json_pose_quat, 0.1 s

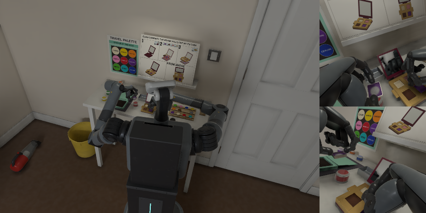R 601 130 26, 20 45 -87, 92 21 33, 0, tips 34 48 87, 23 39 120, 6 44 75, -13 40 67. L 602 249 83, 4 -44 -90, -96 24 -16, 13, tips 17 -25 108, 26 -65 109, 6 -44 69, -13 -41 60. Base. Camera -677 -51 1021, 79 7 -61, 13 -99 6
{"right": {"position": [0.601, 0.130, 0.026], "rotation": [0.055, -0.576, -0.776, -0.251], "gripper": 0.000, "thumb": [0.034, 0.048, 0.087], "index": [0.023, 0.039, 0.120], "middle": [0.006, 0.044, 0.075], "ring": [-0.013, 0.040, 0.067]}, "left": {"position": [0.602, 0.249, 0.083], "rotation": [0.119, 0.584, -0.780, 0.192], "gripper": 0.013, "thumb": [0.017, -0.025, 0.108], "index": [0.026, -0.065, 0.109], "middle": [0.006, -0.044, 0.069], "ring": [-0.013, -0.041, 0.060]}, "base": [0.000, 0.000, 0.000]}

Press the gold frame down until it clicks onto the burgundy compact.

{"right": {"position": [0.601, 0.130, 0.023], "rotation": [0.055, -0.577, -0.776, -0.249], "thumb": [0.026, 0.046, 0.082], "index": [0.024, 0.053, 0.125], "ring": [-0.013, 0.041, 0.066]}, "left": {"position": [0.602, 0.249, 0.082], "rotation": [0.120, 0.584, -0.780, 0.192], "gripper": 0.009, "thumb": [0.017, -0.028, 0.107], "index": [0.026, -0.062, 0.108]}}
